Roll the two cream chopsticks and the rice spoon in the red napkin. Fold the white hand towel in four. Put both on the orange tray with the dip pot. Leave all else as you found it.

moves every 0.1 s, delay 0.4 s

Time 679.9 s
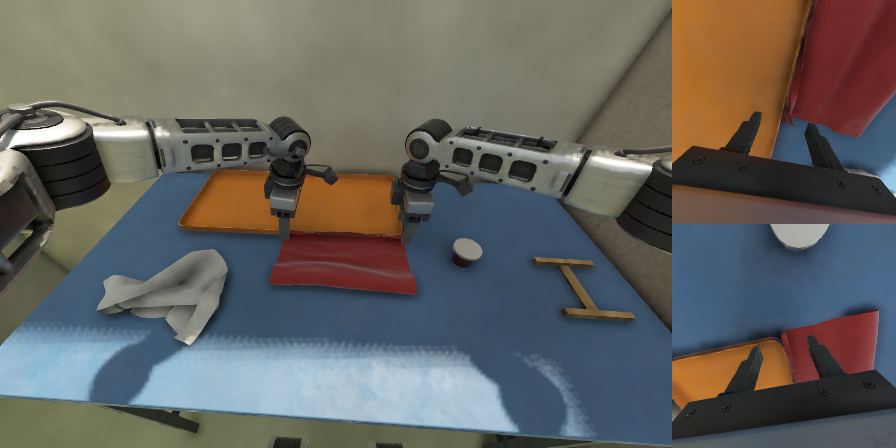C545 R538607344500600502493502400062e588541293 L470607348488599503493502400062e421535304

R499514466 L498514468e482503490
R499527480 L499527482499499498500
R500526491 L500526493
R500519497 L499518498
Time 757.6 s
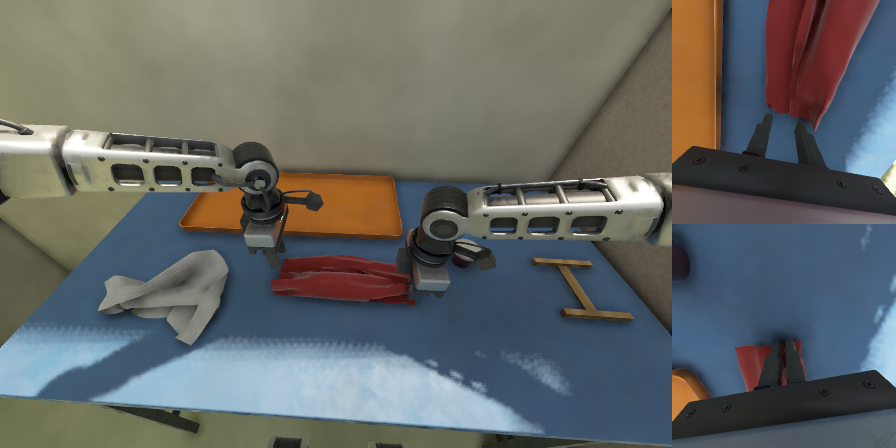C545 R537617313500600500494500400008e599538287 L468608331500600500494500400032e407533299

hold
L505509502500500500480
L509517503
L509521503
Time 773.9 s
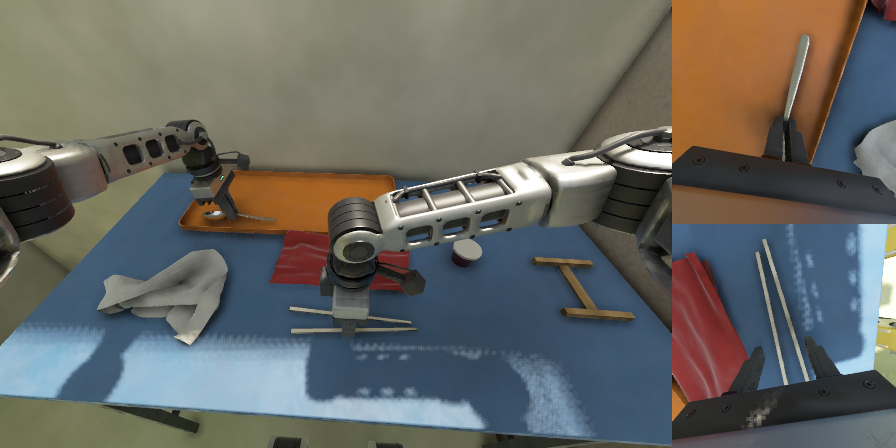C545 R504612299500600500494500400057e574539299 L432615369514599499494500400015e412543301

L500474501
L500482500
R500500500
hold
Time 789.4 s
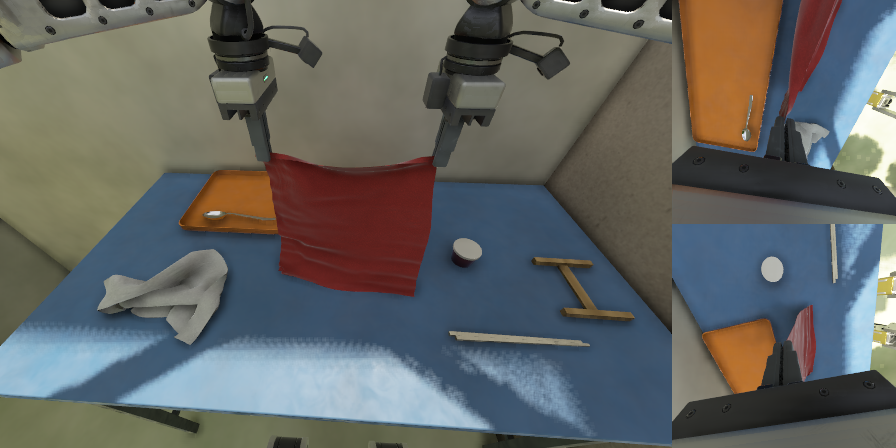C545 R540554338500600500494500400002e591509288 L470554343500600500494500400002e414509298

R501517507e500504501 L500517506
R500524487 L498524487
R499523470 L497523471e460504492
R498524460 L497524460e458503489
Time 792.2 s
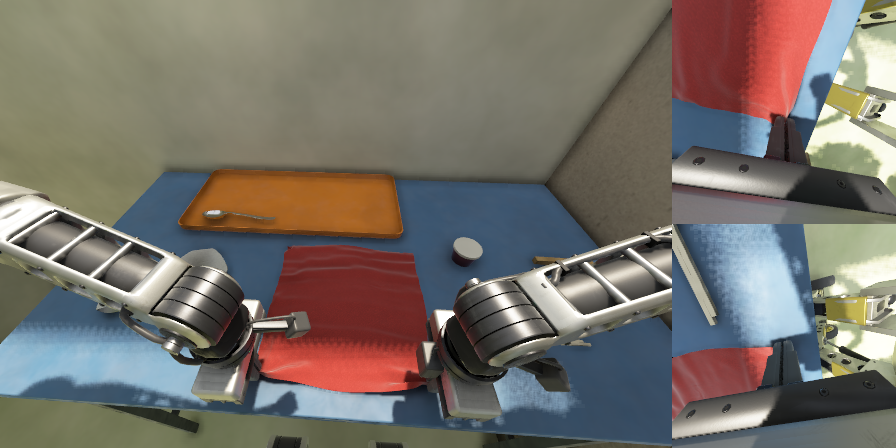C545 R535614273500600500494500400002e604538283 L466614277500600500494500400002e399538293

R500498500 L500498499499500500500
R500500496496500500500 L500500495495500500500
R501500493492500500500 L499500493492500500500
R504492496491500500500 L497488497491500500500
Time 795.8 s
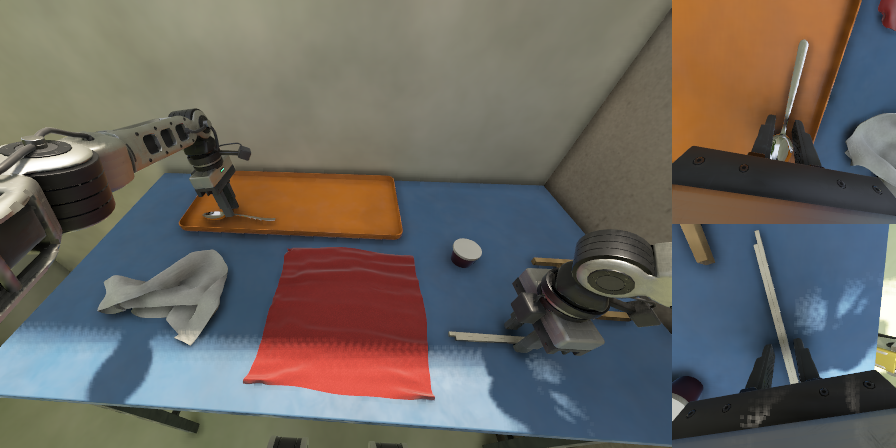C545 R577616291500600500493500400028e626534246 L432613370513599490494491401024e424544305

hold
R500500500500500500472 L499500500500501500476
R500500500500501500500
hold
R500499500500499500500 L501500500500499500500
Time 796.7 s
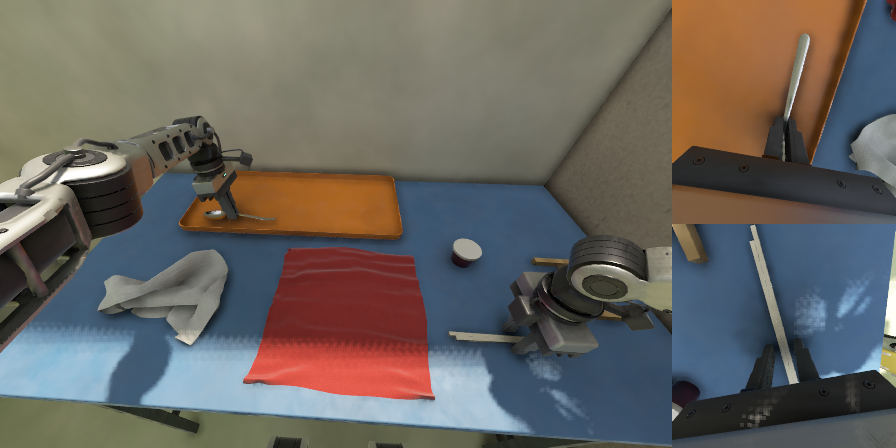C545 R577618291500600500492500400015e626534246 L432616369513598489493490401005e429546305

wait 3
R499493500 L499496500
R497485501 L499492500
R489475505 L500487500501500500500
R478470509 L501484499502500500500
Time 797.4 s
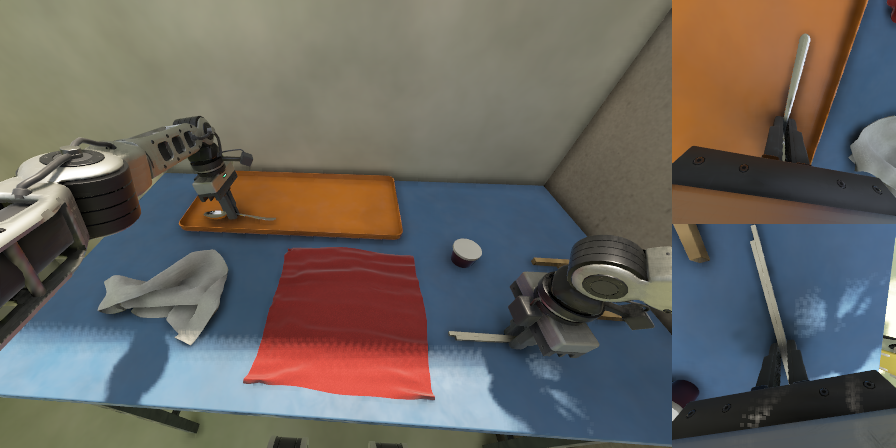C545 R577618291500600500494500400011e626534246 L432616369514598489494490401005e428546305

R466479513500500500500 L502481496505500500500
R458492516e481489548 L504479492507500500500e456477484
R454499517 L507483484506500499500
R453500518 L511490478
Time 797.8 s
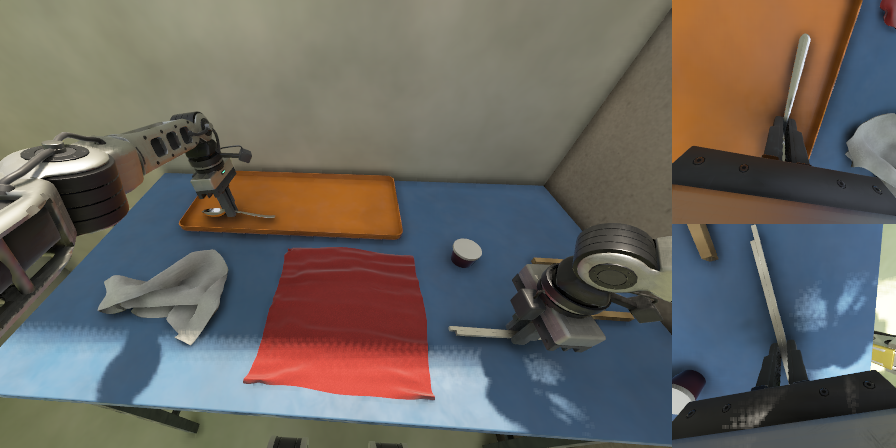C545 R574610292500600500493500400011e625532249 L432611369513599490494491401005e421542304

R452501518 L513495475
R452501519 L513498475500501500500
R452500518e460498538 L513500474
R452500518 L512501474
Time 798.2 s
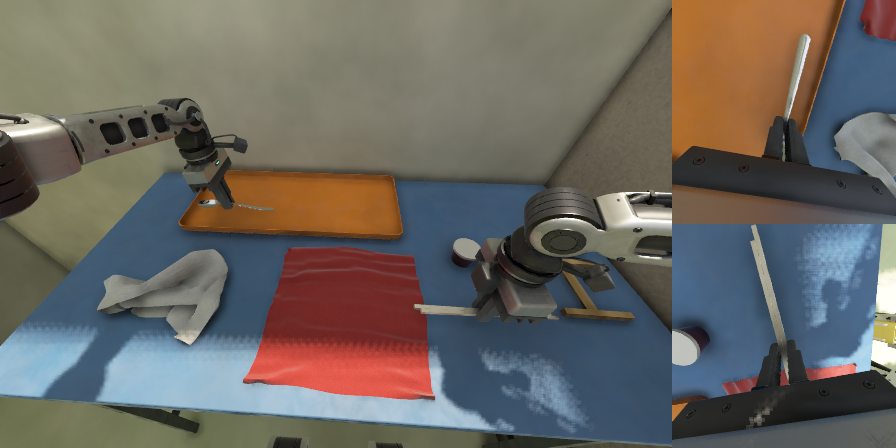C545 R558606299500600500494500400011e618529266 L434604366513599498494499400005e407535299

R452500518 L512500475
R452501518 L512500475e490495492
R453503518 L512501475e492495493
R454506518 L512502475e492497493
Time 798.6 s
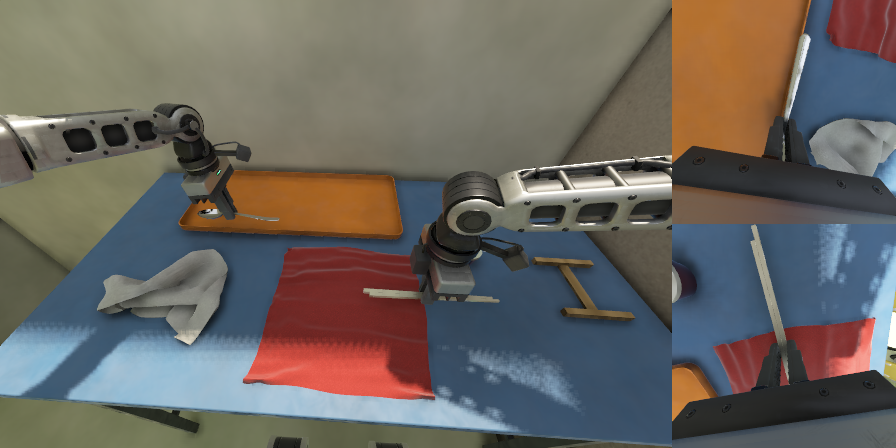C545 R536606307500600500493500400011e601528285 L439602354514599499493500400005e398532293

R465516514 L512501475e493497493
R477524509 L512499476e494496494
R489523504 L511500479e496500496
R496515502 L508500484
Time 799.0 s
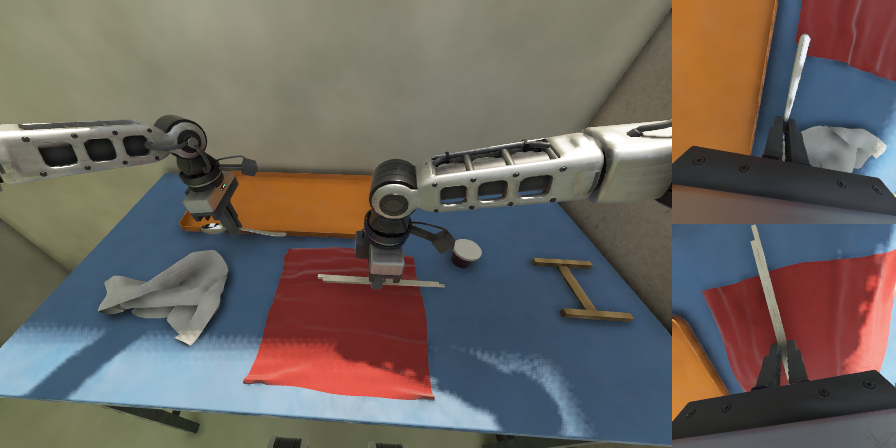C545 R512608316500600500493500400011e576532299 L445604342514599499493500400005e392531288

R501508500 L504501490
R501502500
hold
L500500500
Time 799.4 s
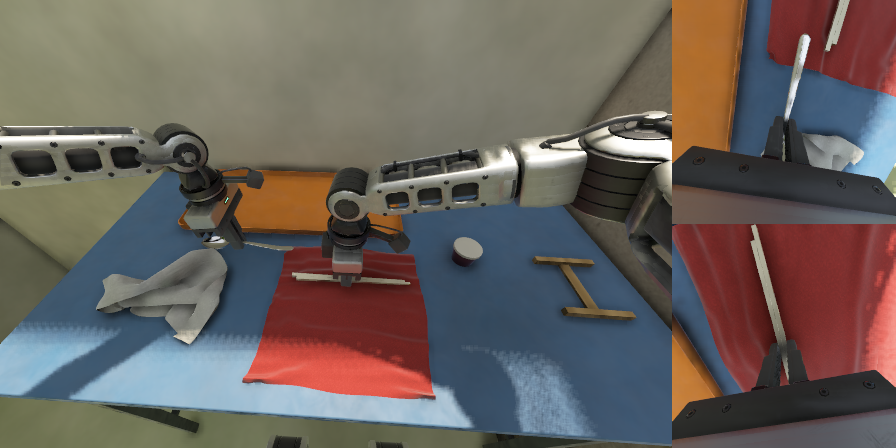C545 R503615319500600500493500400011e569537301 L450603332514599499493500400005e390529286

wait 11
R500500500500500500517
R500499500
R500497500
R500493500
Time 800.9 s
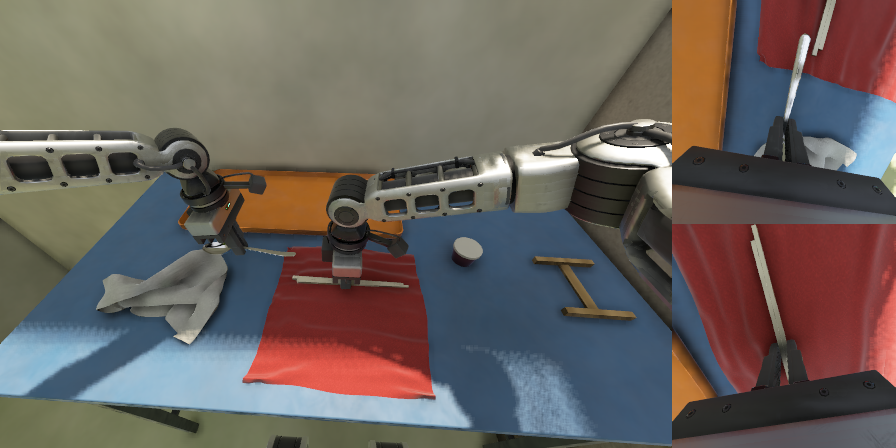C545 R504616319500600500494500400011e569537301 L450603330514599499493500400005e390529286

R502488500
R511479504
R522474508 L502500500
R535483512e530486491 L512500498
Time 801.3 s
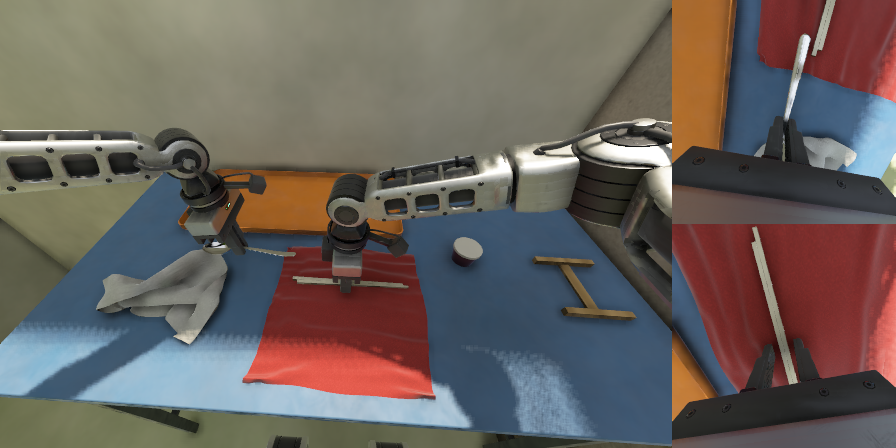C545 R504616319500600500494500400028e569537301 L450603330514599499493500400005e390529286

R545495515 L525501495
R548501517 L537502492
R548502517 L544502491
R548501518 L547501491
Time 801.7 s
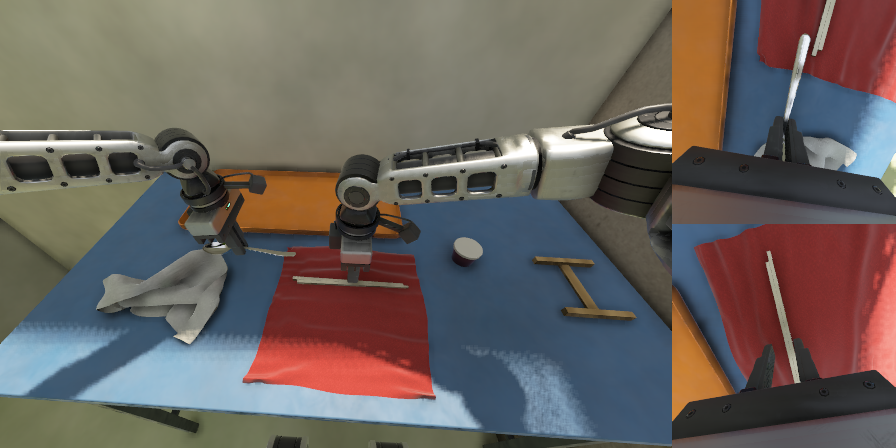C545 R509607321500600500493500400028e575532299 L451603330514599499493500400005e390529286

R547501517e525499485 L548501491
R540501514e519498488 L548502491
R531500511e513499491 L547502491
R517500506e507499495 L546503491
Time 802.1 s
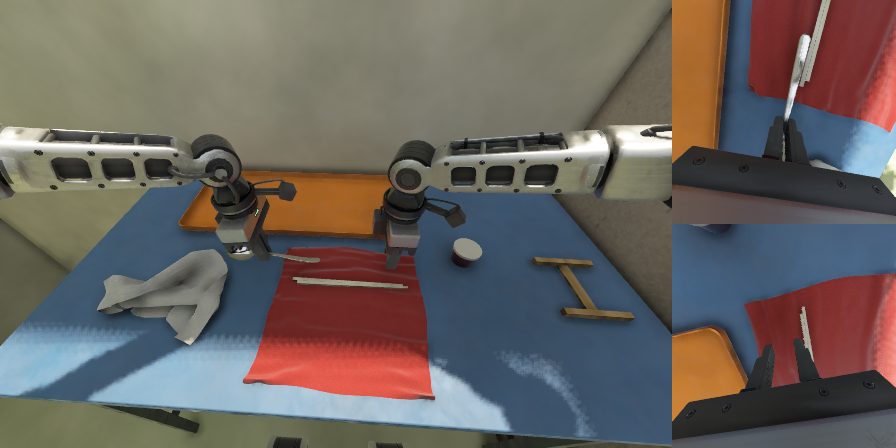C545 R532607329500600500494500400028e592532292 L468604327514599499493500400005e402530295

R505500502 L544506491
L535514493
L524521495
L512519498
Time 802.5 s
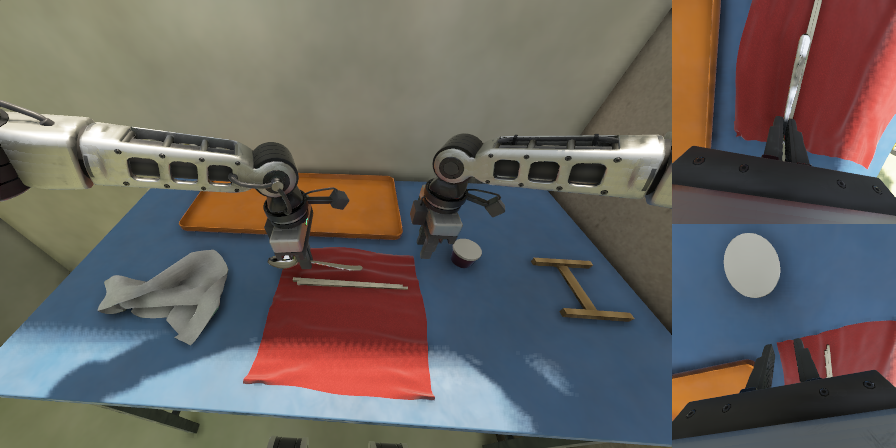C545 R548607335500600500493500400028e598531287 L489605322513599499493500400005e418531304

L503511500
L499505500
hold
hold
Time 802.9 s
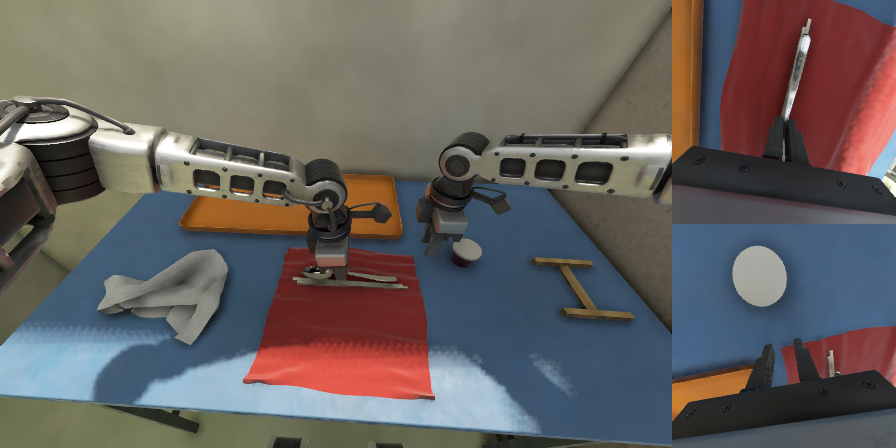C545 R548607335500600500493500400028e598531288 L503612320514599499493500400005e429536306

L500500500
L500500500500500500523
R500499500 L500499500
R499499500 L500497500
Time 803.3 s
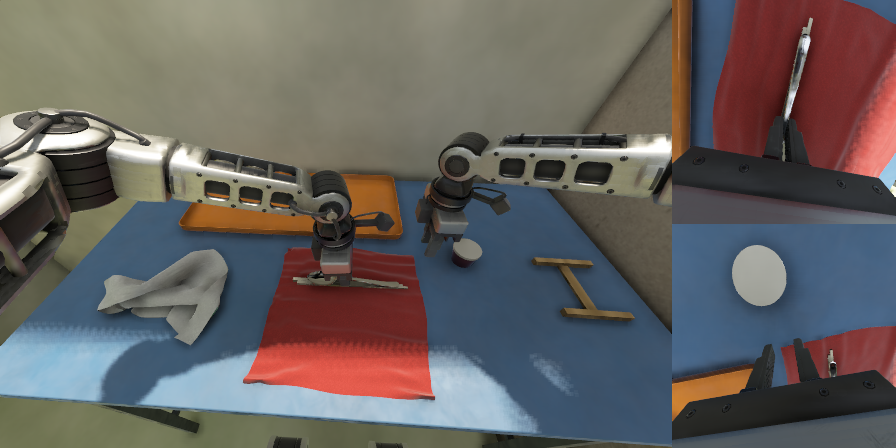C545 R548607335500600500494500400028e598531288 L503614320514599499493500400005e429537306

R497501501 L500492500
R493504501 L498487502
R490505502499500500500 L486484511500500502500
R488506503 L473485521500500504500
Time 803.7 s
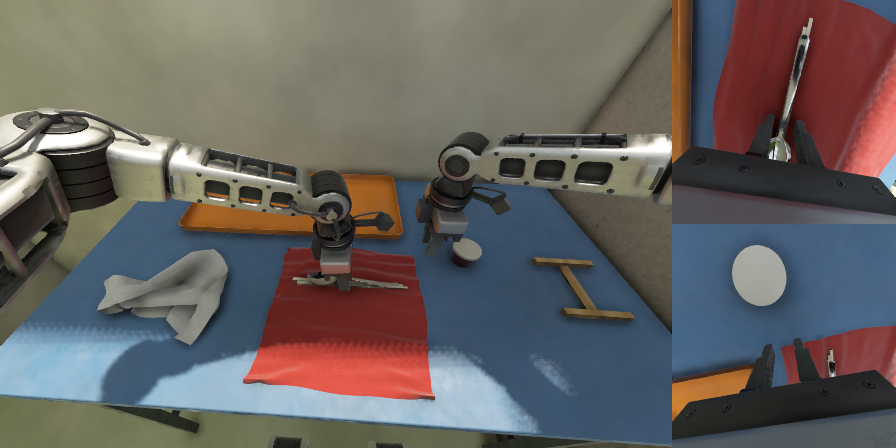C545 R548607335500600500494500400028e598531288 L503614320514599499493500400028e429536306

R487507502499500500500 L463494528499500505500
R489508502499500500500 L458505532499500506500
R492510502 L456510533499500506500
R494511501 L458511532499500506500
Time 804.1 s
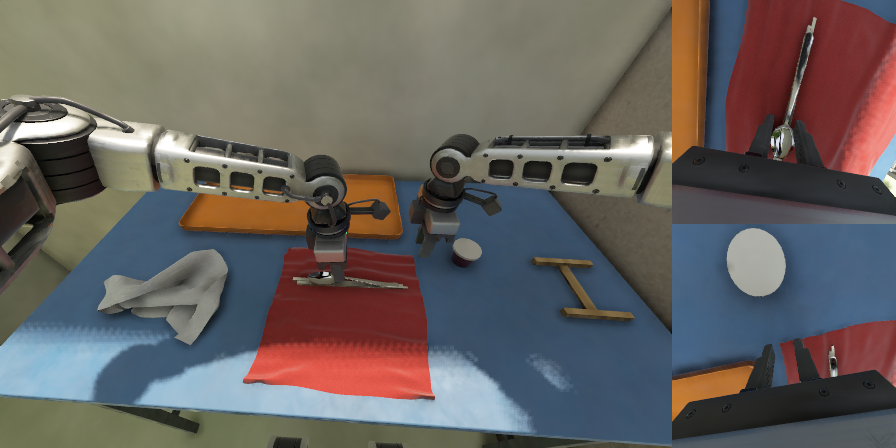C545 R544609336500600499494499400028e596532289 L499608323512599499493500400028e426534306

R497511500 L470516523500500505500
R500510500 L483520513
R501510500 L493518506e503507501
R500509500 L498513502e503504501
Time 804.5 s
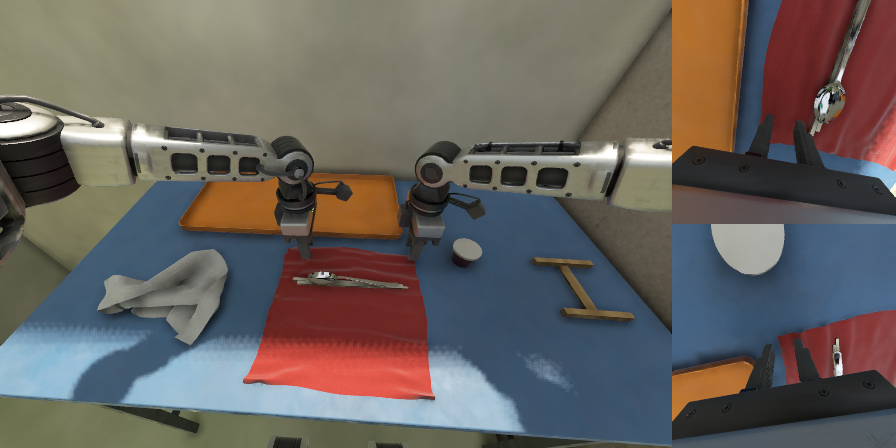C545 R540614336500600498494498400028e591535292 L478611339502600497494497400028e419534304

R500506500 L500506500e501501500
hold
hold
hold
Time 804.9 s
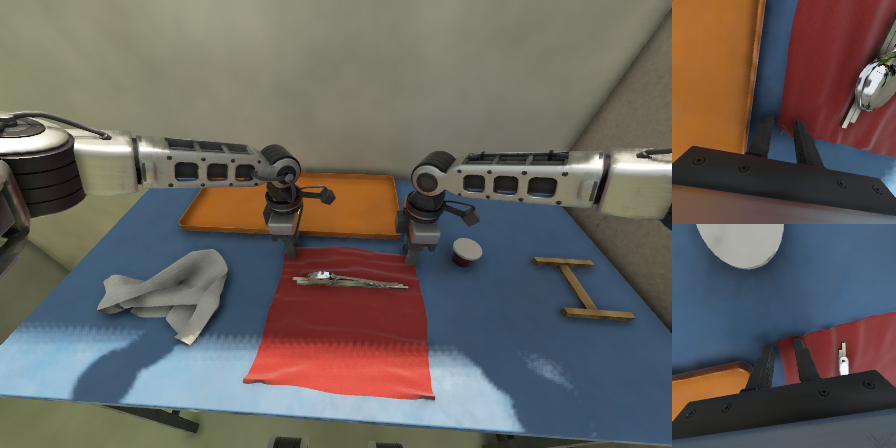C545 R540617336500600498494498400028e591537292 L474617343500600498493498400028e419536304

R500503500500501500472 L500504500500501500472
R500503500500502500500
R500503500500502500500 L500504500500502500500
R500503500499502500500
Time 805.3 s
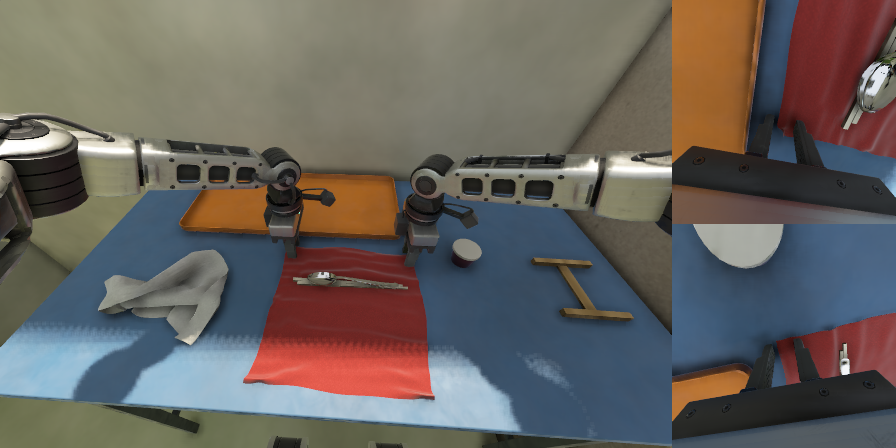C545 R540618337500600498494498400028e590538293 L474618343500600498493498400028e420537304

R500503500499500500500 L500504500500499500500
R500503500500497500500 L500504500500497500500
hold
hold
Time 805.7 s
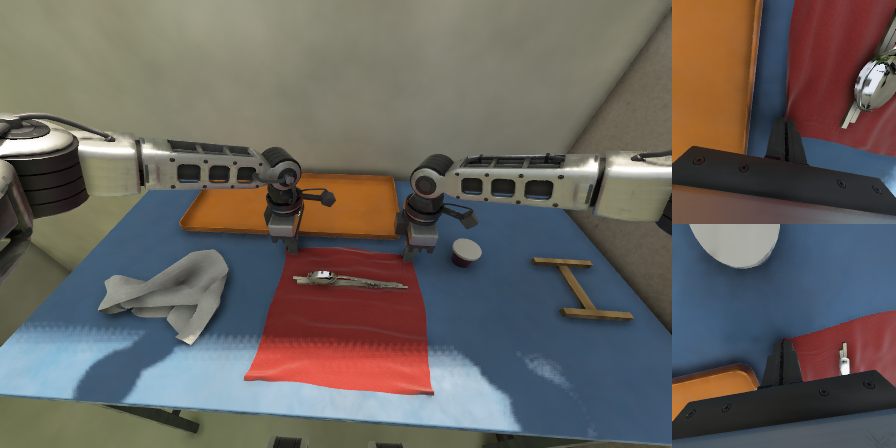C545 R540618337500600498491498400002e590538293 L474618343500600498491498400002e420537304

R500497499 L500498498
R500490495 L500491494
R499479485e512484494 L499479483
R499473473 L498473470
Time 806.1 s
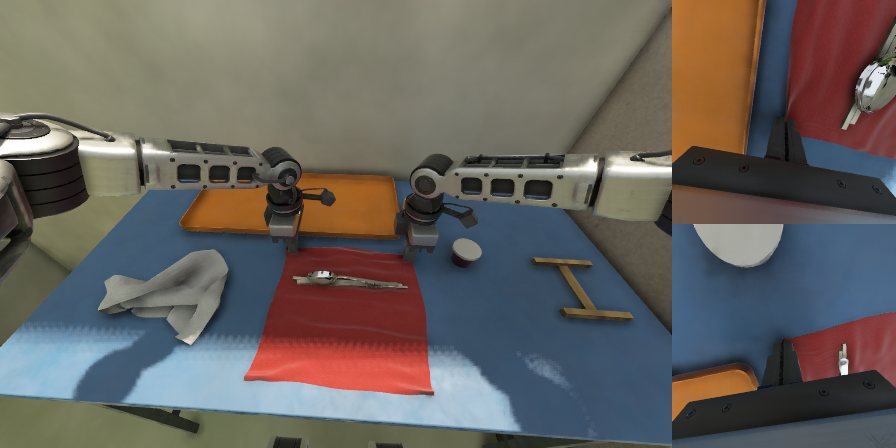C545 R540618337500600498494498400002e590538293 L474618343500600498494498400002e420537304

R499481463 L497481460
R498493460 L498493457e483490492
R498506465 L498507462e490497495
R499515473 L498515471
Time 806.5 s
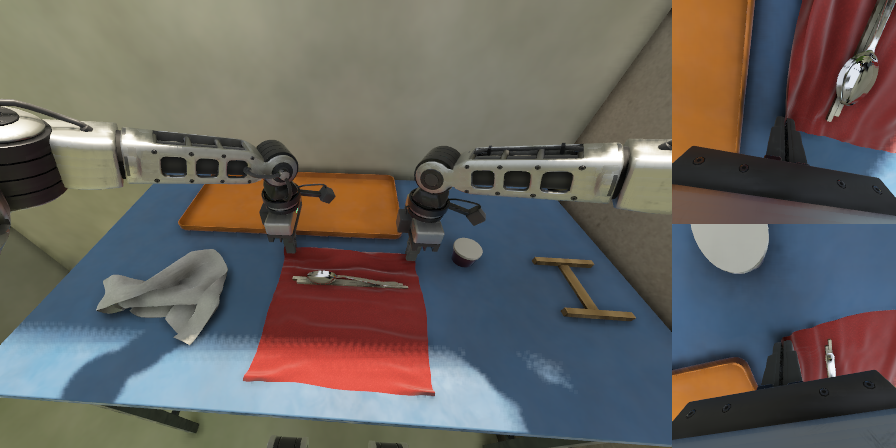C545 R539609330500600498494498400002e595531290 L473609335500600498494498400002e414531302

R499517482 L498516480
R499512490 L500512488
R500507495 L500507494
hold
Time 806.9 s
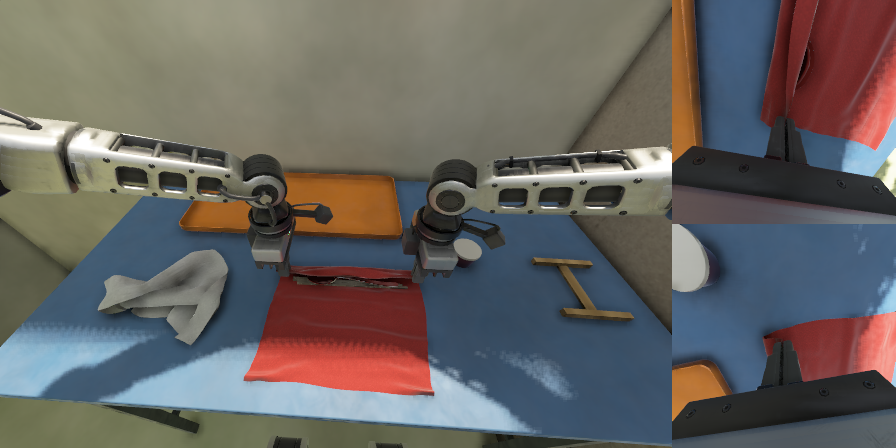C545 R538610316500600498494498400002e599531287 L472611320500600498494498400002e409530300

hold
hold
hold
hold
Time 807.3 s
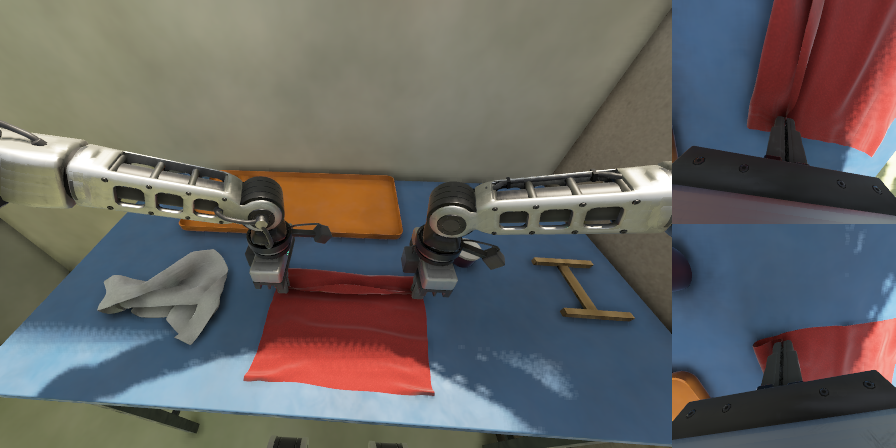C545 R538615312500600498494498400002e600534286 L472615315500600498494498400002e408532299

R500499500500500500526 L500499500500500500526
R500498499 L500499499
R499500494 L499500494
R499503487 L499502488
R499503481 L499503482
R498501477 L498502477
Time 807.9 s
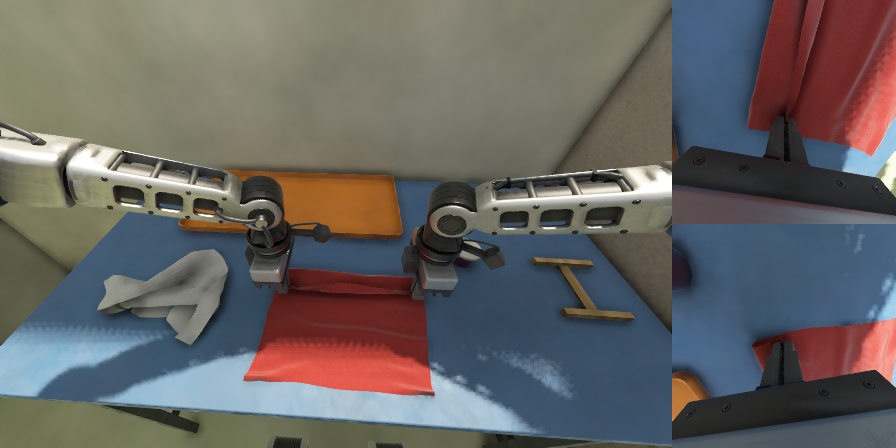C545 R538615312500600498494498400018e600534286 L472615315500600498494498400018e408532299

R497499471500500499500 L497500472500500502500
R496498465501500497500 L495497467501500503500
R495496461502500495500e496496505 L493495462502500504500
R495494457501500494500 L492494459502500505500
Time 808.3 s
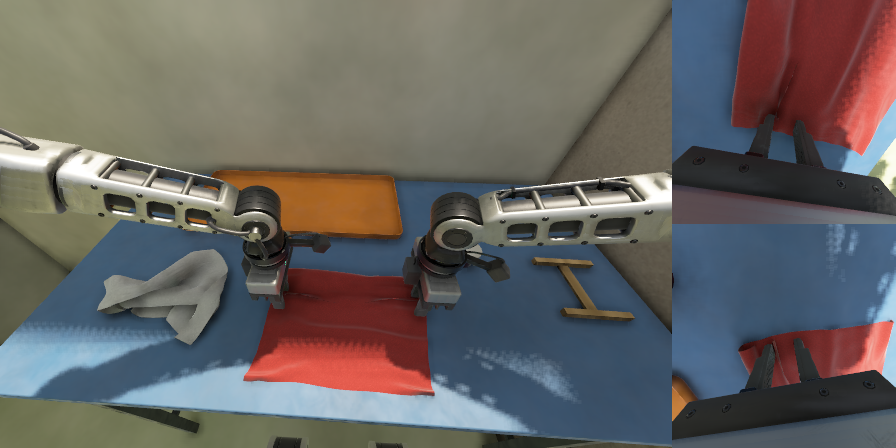C545 R538615305500600498494498400028e601534285 L472615309500600498494498400028e406532298

R494493456501500494500 L491494457502500506500e508497504
R494496457501499494500 L492496459502500506500e512499507
R496505469501500496500 L494504470502500504500
R497514483 L497513483
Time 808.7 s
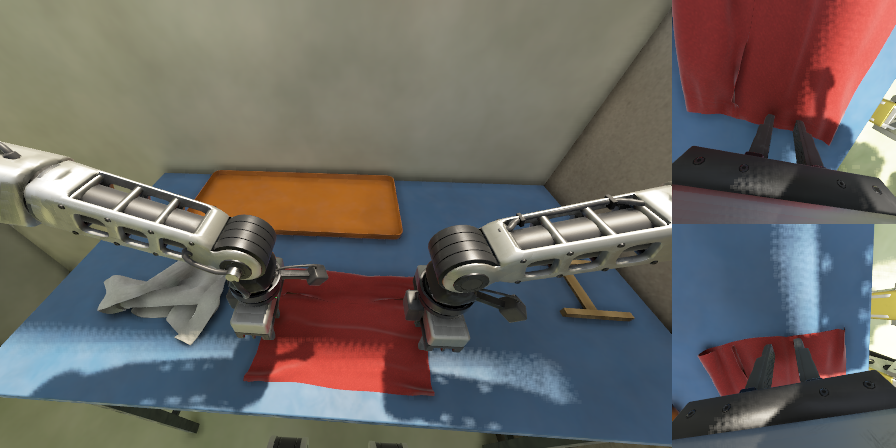C545 R536614289505600500494500400028e601534285 L469614294495600500494500400028e405532297

R499515492 L499515492
R500511498 L500511498
L500506500
R500502500
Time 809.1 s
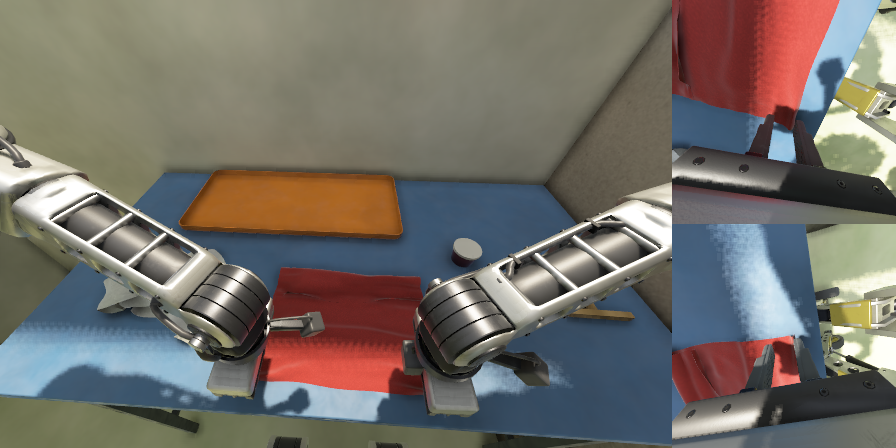C545 R534615273512599502494503400028e593538291 L466615278488599504494503400028e409534300

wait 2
R500502500500500500472 L500503500499501500472
R500502500500501500500 L500503500499502500500
R500502501500502500500 L499503500499502501500
R501502500500502500500 L499503499499502501500
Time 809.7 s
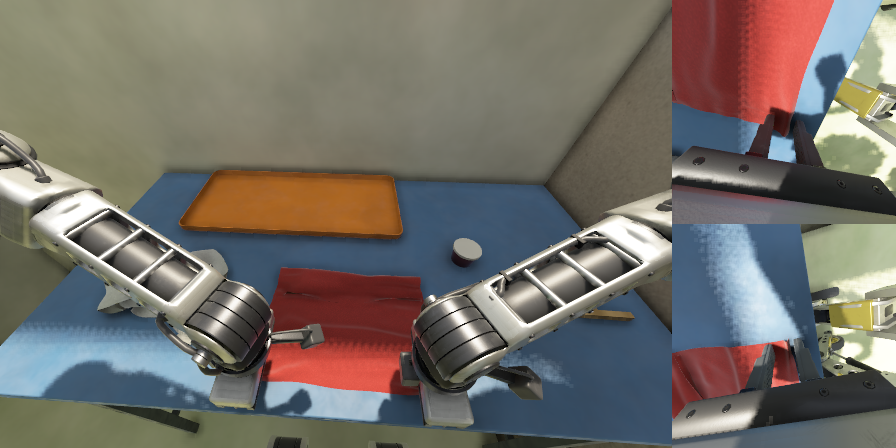C545 R533618273512599502494503400028e592540291 L466617278488599504494503400028e410536300

R501502500499500499500 L499503499500500500500
R500502500499498499500 L499503499500497500500
R500502500499498500500
hold
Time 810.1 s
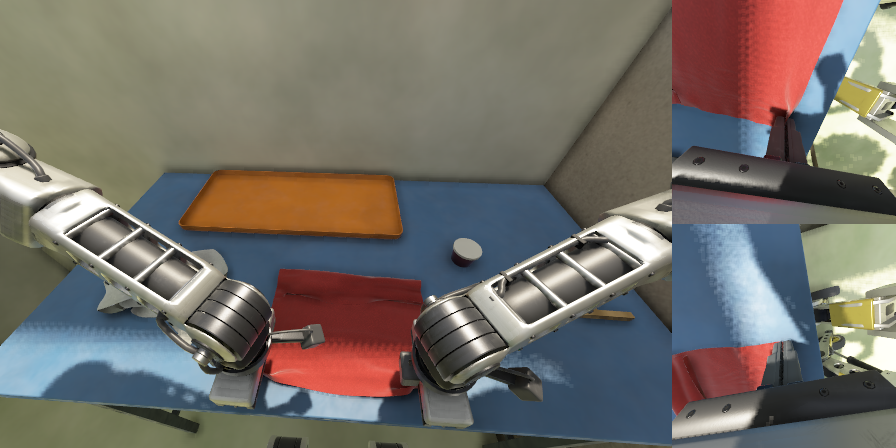C545 R533617273512599502492503400002e593540291 L466617278488599503491502400002e410536300

hold
R501496503 L499497503
R501489507 L500490507499500500500
R502479516500500503500 L502479516499500497500
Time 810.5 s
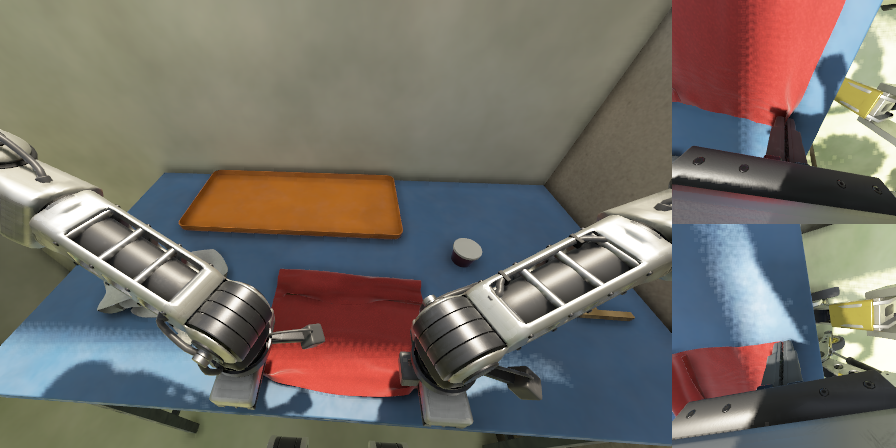C545 R533617273512599502494503400002e592540291 L466617278488599504493503400002e410536300

R503471525499500506500 L503471524498500494500
R503468532499500508500 L504467531498500492500
R503468538499500508500 L504467537498500492500
R504471542e513480488 L504471541499500495500e490482491
